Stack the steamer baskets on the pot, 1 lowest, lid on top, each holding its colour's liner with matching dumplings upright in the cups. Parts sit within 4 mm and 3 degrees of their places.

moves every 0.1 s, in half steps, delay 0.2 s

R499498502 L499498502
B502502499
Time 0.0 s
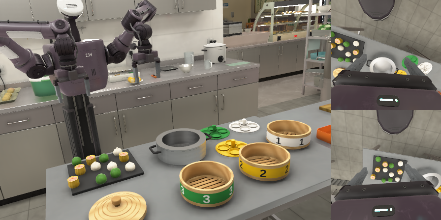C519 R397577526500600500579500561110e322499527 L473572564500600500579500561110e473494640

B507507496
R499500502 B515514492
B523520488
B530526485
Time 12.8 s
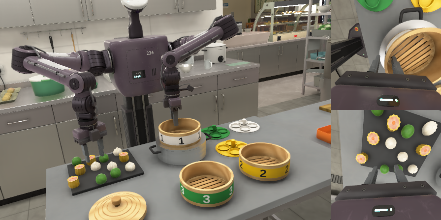C519 R422624477500600501573500568048e362530513 L501618540500600500522500402037e564519562

L565446514
L586462515
L596480516
L600494515e540506591
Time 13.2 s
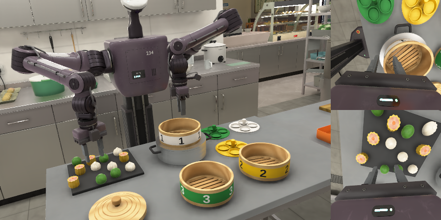C519 R422624478500600501573500568048e362530513 L514607542500600500522500402040e575514579

L600504515e531504588
L596510516498498499500e529520581
L596520516
L594530515
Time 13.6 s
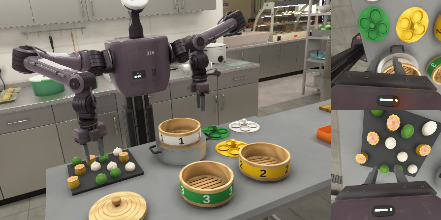C519 R422624478500600501573500568048e362530513 L536607545499600500522500403040e583518599

L578544512
L560552511
L536550505
L518542504
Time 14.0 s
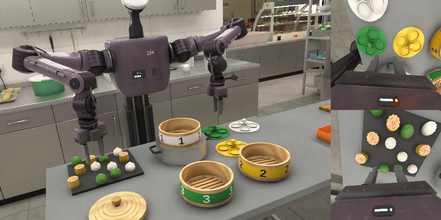C519 R423624478500600501573500568048e362530513 L552615547499600500523500403040e587526609

L506528502
L499514502
hold
L499500502
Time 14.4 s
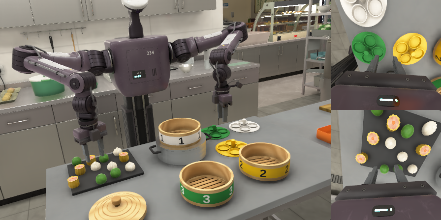C519 R423624478500600501573500568048e362530513 L556624548500600500523500403040e588530610

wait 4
L497498501
hold
hold
hold
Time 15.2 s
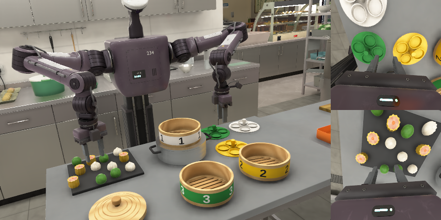C519 R423624478500600501573500568048e362530513 L556624548500600500523500403040e588530610

R499496502 L499496502
R499486502e503488497 L499488502e501486492
R499474502e503474497 L499476502e501472492
R499464502e505460497 L499464502e498462493
R499454504e504458499 L499454504e499458496
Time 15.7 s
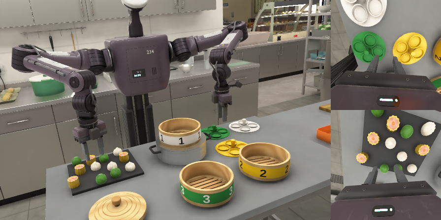C519 R423622478500600501573500568048e362529513 L556622548500600500523500403040e588529610

R499444502e502454501 L499444502e499454497
R499450502e503456499 L499450502e499456496
R499456502e505456497 L499456502e500458494
R499462502e505458497 L499460502e500458494
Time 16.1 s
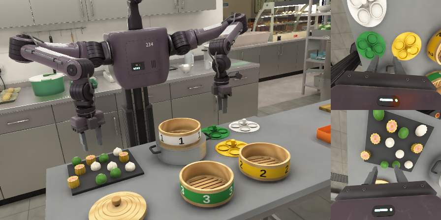C519 R423611478500600500573500568048e362520513 L556611548500600500523500403040e588520610

R499462502e503460497 L499460502e500460494
R499460504e503458497 L499460504e500458494
R499456504e503456497 L499458504e500456494
R499454502e505454497 L499456502e500454494
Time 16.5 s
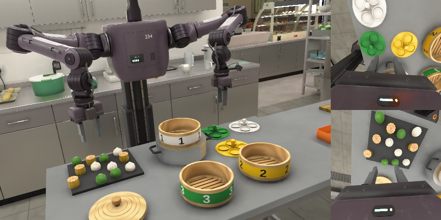C519 R423601478500600501573500568048e362509513 L556601548500600500523500403040e588509610

R499456502e505456497 L499456502e500456494
R499458502e505458497 L501456503e500458494
R499456502e503456497 L499456502e499456496
R499458502e505456497 L499460502e500456494
